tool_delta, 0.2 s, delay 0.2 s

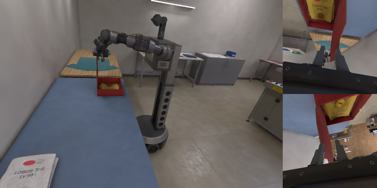R -410 454 1614, 22 47 -86, 97 0 25, 29. L -297 329 1181, -18 69 70, -98 -6 -19, 28. Base. Camera 714, 6 46 88, 99 -12 0

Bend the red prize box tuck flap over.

R495470484500485500501 L472535505500482492500 B500500500
